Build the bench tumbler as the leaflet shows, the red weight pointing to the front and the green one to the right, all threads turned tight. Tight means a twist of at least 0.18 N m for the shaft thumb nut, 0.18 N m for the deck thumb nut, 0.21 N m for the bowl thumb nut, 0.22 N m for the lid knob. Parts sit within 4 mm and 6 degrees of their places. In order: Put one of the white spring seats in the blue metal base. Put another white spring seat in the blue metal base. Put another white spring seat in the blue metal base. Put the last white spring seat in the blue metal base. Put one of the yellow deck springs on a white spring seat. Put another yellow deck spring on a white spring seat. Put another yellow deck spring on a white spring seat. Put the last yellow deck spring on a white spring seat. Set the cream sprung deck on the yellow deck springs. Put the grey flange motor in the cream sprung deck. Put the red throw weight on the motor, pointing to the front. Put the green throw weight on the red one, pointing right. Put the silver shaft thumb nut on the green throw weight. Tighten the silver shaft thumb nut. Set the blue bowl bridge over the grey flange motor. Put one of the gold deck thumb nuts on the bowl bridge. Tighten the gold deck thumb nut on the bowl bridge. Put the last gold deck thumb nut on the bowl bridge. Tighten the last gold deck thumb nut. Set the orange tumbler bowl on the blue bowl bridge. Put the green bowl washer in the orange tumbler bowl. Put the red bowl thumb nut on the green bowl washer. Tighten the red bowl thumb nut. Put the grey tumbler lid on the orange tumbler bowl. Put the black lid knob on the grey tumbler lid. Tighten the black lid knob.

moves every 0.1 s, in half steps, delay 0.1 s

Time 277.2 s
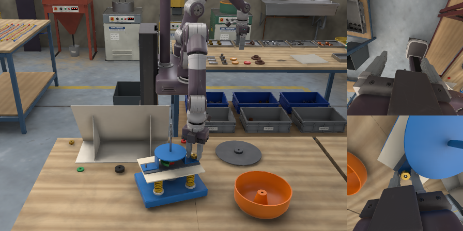C526 R525691547499600499405499531032e525581592 L604644780501600500505500400094e550549760

R498498501500390500500
R498498501500390500500
R499498503500390500500
R499498503500390500500
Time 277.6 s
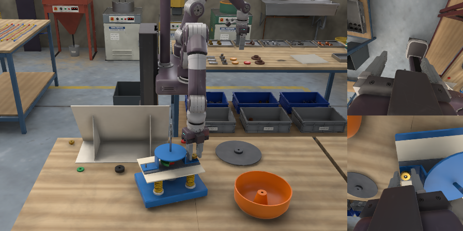C526 R525691547499600500414499449032e525581591 L604644780501600500505500400094e550549760

R499498503500390500500
R498498501500388500500
R498498501500390500500
R499498503500398500468
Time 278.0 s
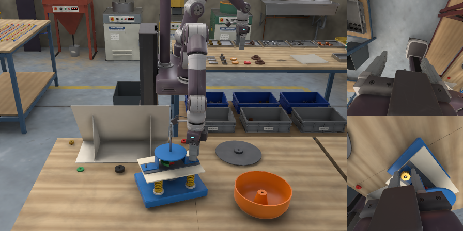C526 R525691547499600499482499402032e525581592 L604644780501600500505500400094e550549760

R499498503499436498500
hold
R499498503500498500500
hold
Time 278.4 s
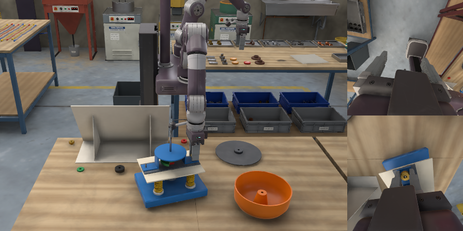C526 R525691547499600499521499402025e525581592 L604644780501600500505500400094e550549760

hold
R499498503500548500500
R499498503500594500500
R499498503500610500500
R499498503500610500500
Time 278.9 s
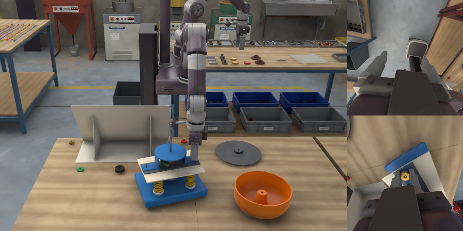C526 R525691547499600499486499401025e525581592 L604644780501600500505500400094e550549760

R499498503500610500500
R499498503500610500500
R499498503500610500500
R499498503500610500500
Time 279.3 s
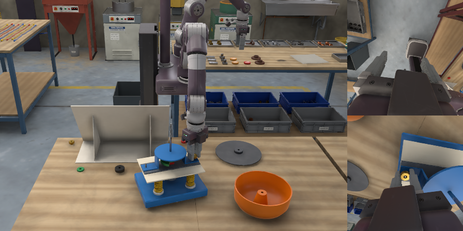C526 R524691547499600499416499446025e525581591 L604644780501600500505500400094e550549760

R500498504500610500500
R500498504500612500500
R500498504500612500500
R500498504500610500500
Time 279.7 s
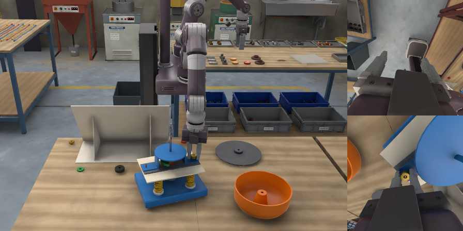C526 R524692547499600499404500528025e525581591 L604644780501600500505500400094e550549760

R502498503500610500500
R502498503500610500500
R502498503500610500500
R502498503500610500500
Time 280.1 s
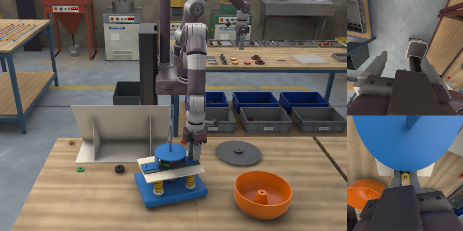C526 R524692547499600499458500591025e525581591 L604644780501600500505500400094e550549760

R502498503500610500500
R502498503500610500500
R501498502500610500500
R501498502500610500500
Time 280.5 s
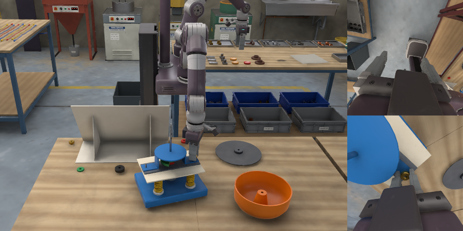C526 R524692547499600499540501592025e525581591 L604644780501600500505500400094e550549760

R501498502500610500500
R501498502500602500510
R501498502500564500507
hold
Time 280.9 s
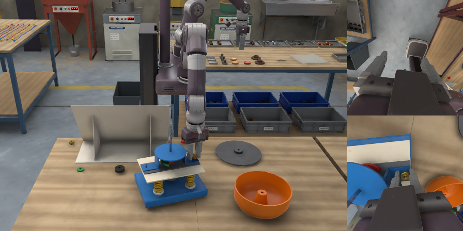C526 R524692547500600500595501532035e525581591 L604644780501600500505500400094e550549760

hold
R498496501500500500500
hold
R501498502
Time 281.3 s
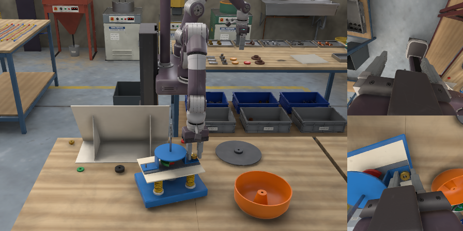C526 R525691547500600500597501523032e525581591 L604644780501600500505500400094e550549760

hold
hold
R499498503499454498500
R498498501499406498500
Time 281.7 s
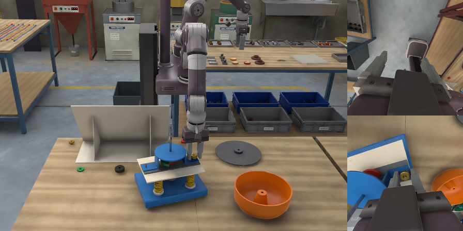C526 R525691547499600500597501523032e525581591 L604644780501600500505500400094e550549760

R497498502500392500500
R499498503500392500500
R499498503500392500500
R499498503500392500500
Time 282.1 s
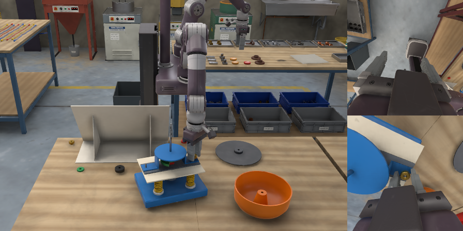C526 R525692547500600500554500584032e525581591 L604644780501600500505500400094e550549760

R499498503500392500500
R498498501500392500500
R498498501500390500500
R499498503500390500500
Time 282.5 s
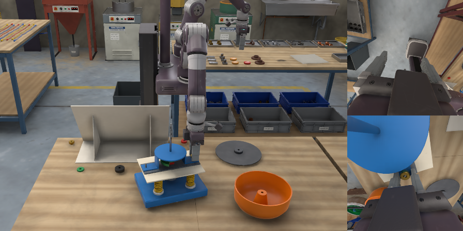C526 R525692547499600500474500596032e525581591 L604644780501600500505500400094e550549760

R499498503502392499500
R498498501502392499500
R500498500500392500500
R499498503500392500500
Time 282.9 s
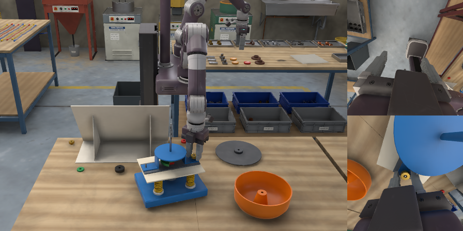C526 R524692547499600500410499544032e525581591 L604644780501600500505500400094e550549760

R499498503500392500500
R499498503500392500500
R499498503500392500500
R498498501500392500500
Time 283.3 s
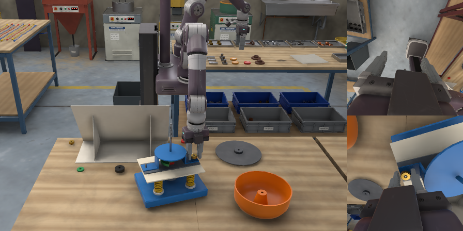C526 R525692547499600499407499463032e525581591 L604644780501600500505500400094e550549760

R498498501500392500500
R499498503500392500500
R499498503500392500500
R500498500500400500468
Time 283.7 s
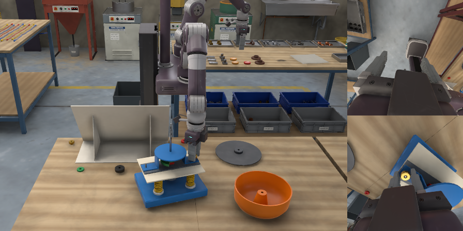C526 R525692547499600499465499406032e525581592 L604644780501600500505500400094e550549760

R500498500500438500500
R499498503500478500500
hold
hold
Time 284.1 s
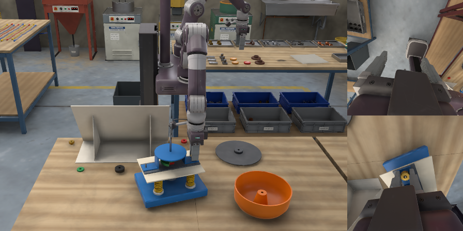C526 R525692547499600499513499401025e525581591 L604644780501600500505500400094e550549760

hold
R499498503500548500500
R499498503500596500500
R499498503500612500500
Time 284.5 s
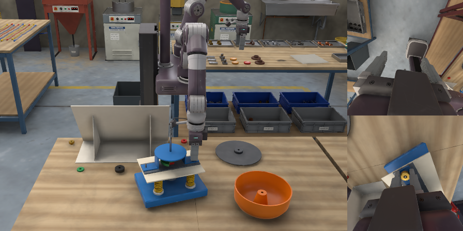C526 R525692547499600499488499401026e525581591 L604644780501600500505500400094e550549760

R499498503500612500500
R499498503500612500500
R499498503500612500500
R499498503500612500500
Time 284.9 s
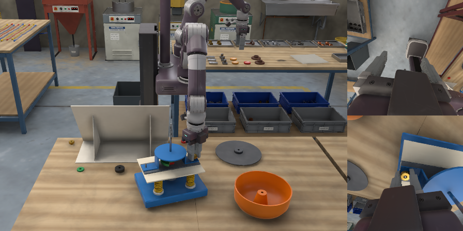C526 R525692547499600500416499445026e525581591 L604644780501600500505500400094e550549760

R500498504500612500500
R500498504500612500500
R500498504500612500500
R500498504500612500500
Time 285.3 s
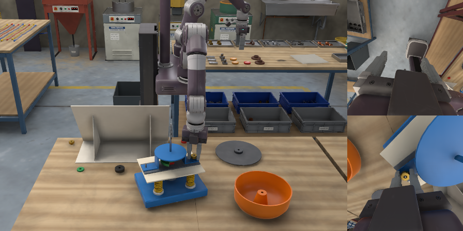C526 R524692547500600500404500528026e525581591 L604644780501600500505500400094e550549760

R500498504500612500500
R502498503500610500500
R502496503500612500500
R502496503500612500500
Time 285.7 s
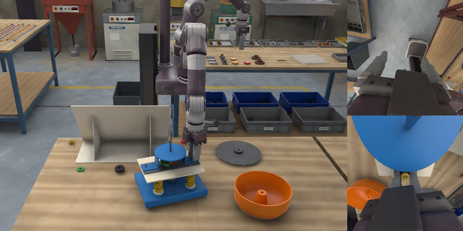C526 R524692547500600500458500591026e525581591 L604644780501600500505500400094e550549760

R501498502500612500500
R499498503500612500500
R499498503500606500500
R498498504500572500500
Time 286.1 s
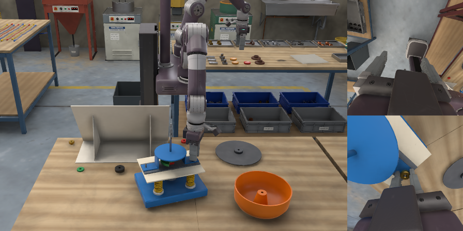C526 R525692547500600499540501592026e525581591 L604644780501600500505500400094e550549760

R498498504500534500500
hold
hold
R499498503500542500500
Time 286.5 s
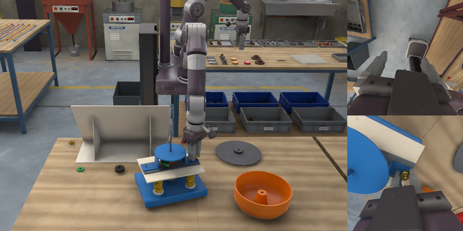C526 R525692547500600499561501579025e525581591 L604644780501600500505500400094e550549760

R499498503500582500500
R499498503500584500500
R500498504500568500500
R499498503500544500500
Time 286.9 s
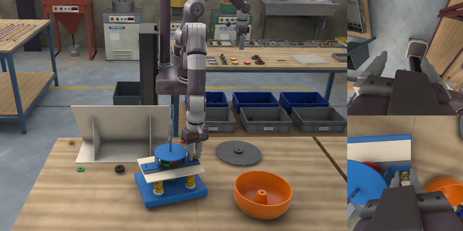C526 R524692547500600499592501539026e525581591 L604644780501600500505500400094e550549760

R501498502500524500500
hold
hold
R501498502500502500512
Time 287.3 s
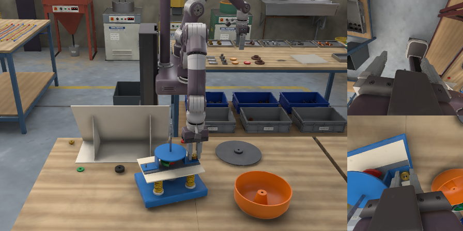C526 R524692547499600499597501524025e525581591 L604644780501600500505500400094e550549760

hold
hold
hold
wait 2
R499492503
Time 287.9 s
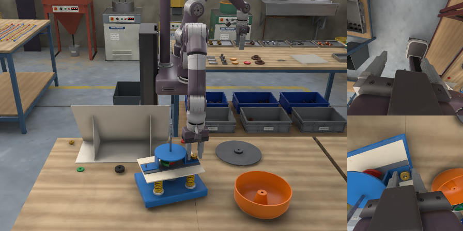C526 R525692547499600499597501523037e525581591 L604644780501600500505500400094e550549760

R499468503
R499440503
R500414507
R500400514
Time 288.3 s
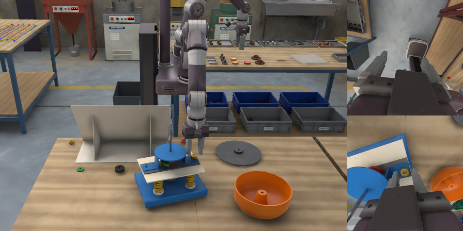C526 R525685547499600499597501523037e525577594 L604644780501600500505500400094e550549760

R499396529
R499402539502498499500
R498416542
R499432539
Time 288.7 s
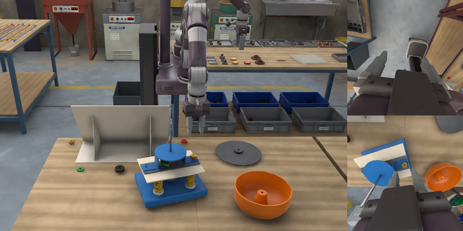C526 R525663553500600498597501524037e525563607 L604644780501600500505500400094e550549760

R499454529
R500472522
R500486512
hold
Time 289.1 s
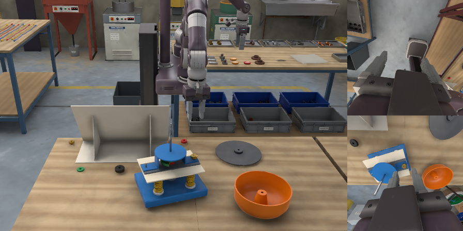C526 R525652559500600499597501524037e525556616 L604644781501600500505500400094e550549760

R498500501
hold
hold
hold
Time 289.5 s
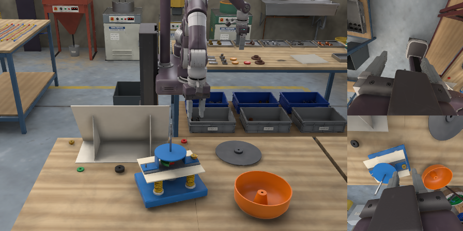C526 R525652559500600499597500524037e525556616 L604644780501600500505500400094e550549760

B499501496
B497505485
B494510470
B491514456
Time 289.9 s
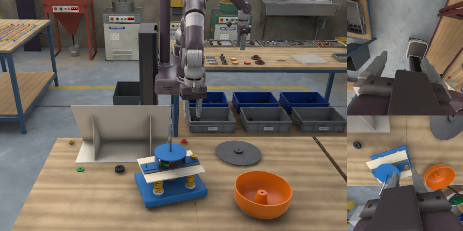C526 R520652560499600500598501521037e523556617 L606644778500600501502500400094e551549760

B488517445
B487520437
B486522432
B486522432
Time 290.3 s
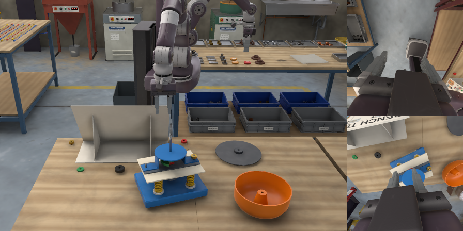C526 R489652569500600500600500503037e504556623 L612644768501600500484500401094e555549759

B487520437
B489518445
B491514456
B494509470
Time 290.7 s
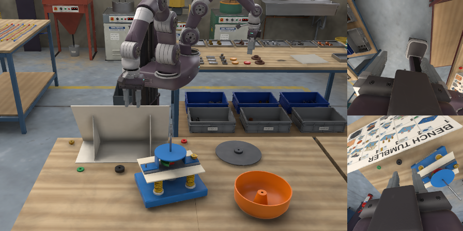C526 R459652583500600499599500485037e483556634 L618644757501600500466500406094e560549758

B497504485
B499501491
B499500483
B497501468
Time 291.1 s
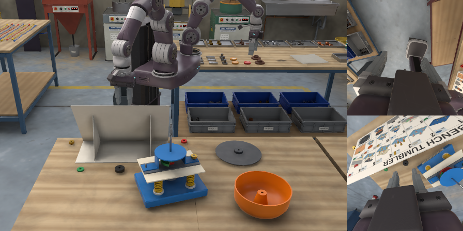C526 R452652587499600500598500479037e477556638 L619644752501600500461500408094e561549757

B496501453
B495501442
B494501436
B494501433
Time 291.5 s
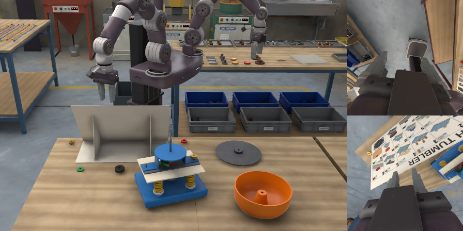C526 R430652597499600500594500465037e465556643 L621644734501600500448500415094e564549749

B494501432
B494501436
B495501444
B497501456
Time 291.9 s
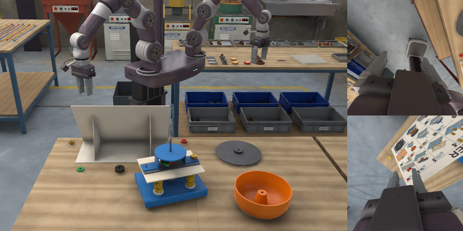C526 R404652615500600500584500446037e447556653 L618644710501600500431500427094e566549736

B498501470
B499500486
hold
hold
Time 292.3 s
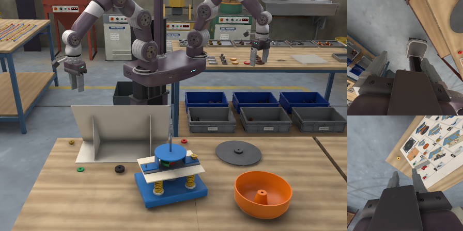C526 R395652623500600500580500440037e439556659 L617644702501600500426500433094e566549730

hold
hold
hold
R497512502500480500509
R492526503500460500500
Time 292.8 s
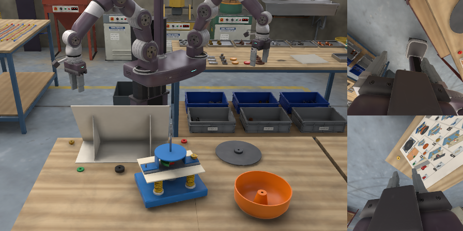C526 R396652622499600500580500440037e440556658 L617644702501600500426500433094e566549730

R487538501500444500500
R484546501500432500500
R484550501498430501500
R485550502498430501500
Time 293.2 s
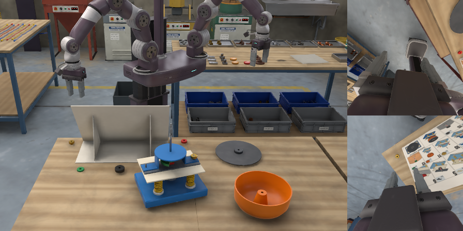C526 R393660622500600500597500478046e435560655 L617644702501600500426500433094e566549730

R486552504498428501500
R485554502498426501500
R485554502500428500500
R485556502500428500500
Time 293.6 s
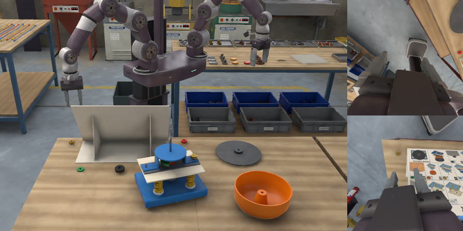C526 R389673622500600500595500533046e428567652 L617644702501600500426500433094e566549730

R485558502498428501500
R485558502498428501500
R485558502499428503500
R485560502499428503500
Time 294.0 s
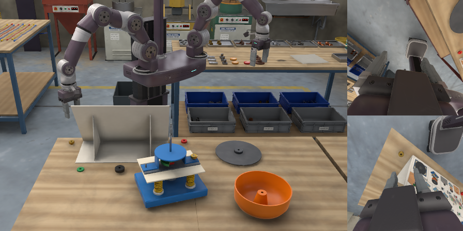C526 R386686622500600500563500578046e421576648 L617644702501600500426500433094e566549730

R485562502498428501500
R485564502500430500500
R488560503500438500500
R491554501498450501500
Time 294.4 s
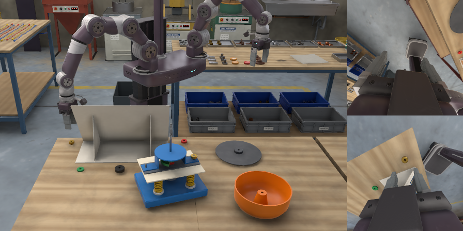C526 R382701623500600500512500599046e415587645 L617644702501600500426500433094e566549730

R494540502498466501500
R498526504500482500500
R499514503499492503500
R501506502499496503500
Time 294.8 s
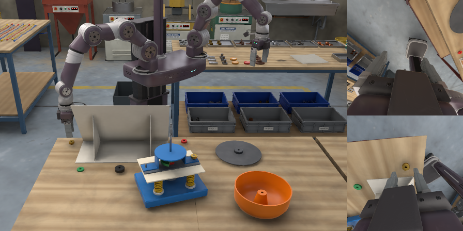C526 R380710623500600500484500599046e411595644 L616644702501600500426500433094e566549730

hold
hold
R500498500
hold
R501502502
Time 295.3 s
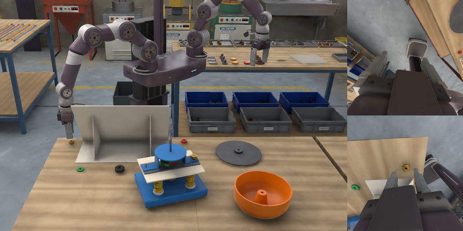C526 R380712622499600500483500598046e411596643 L616644702501600500426500433094e566549730

R503524505
R502544506
R500542504
R501532502
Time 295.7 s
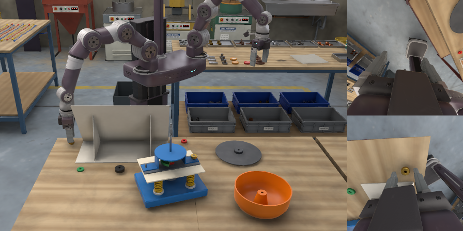C526 R380718623499600500483500598046e410600643 L617644702501600500426500433094e566549730

R501520502
R501512502
hold
hold
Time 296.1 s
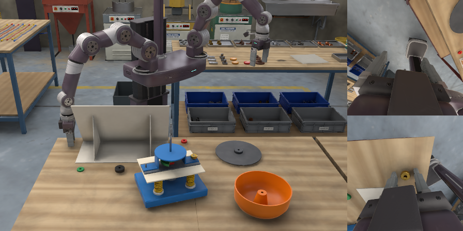C526 R380723623499600500483500598046e409605642 L617644702501600500426500433094e566549730

hold
R501498502500500500460
R501498502500500500460
R501498502500500500474
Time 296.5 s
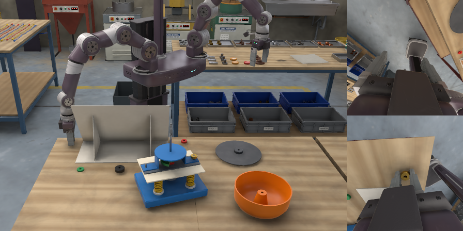C526 R380723623499600500483500598026e409605642 L616644702501600500426500433094e566549730

hold
R500484500
R496458498498500501500
R485434491497500502500
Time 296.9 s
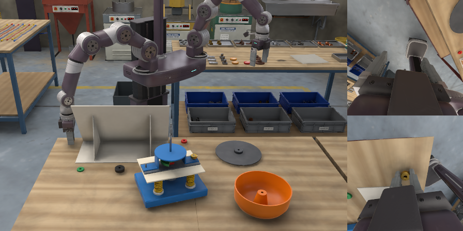C526 R380721623499600500483500598025e409604642 L616644702501600500426500433094e566549730

R472418482498500504500
R463410476497500507500
R460408474495500508500
R458410472494500506500
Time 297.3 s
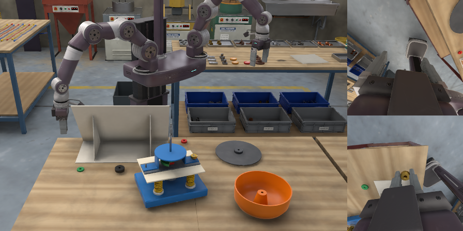C526 R373702618495600497483502598025e412593644 L617644702501600500426500432094e566549730

R456412471494500506500
R455412470494500509500
R452412469494500509500
R457422473494500509500
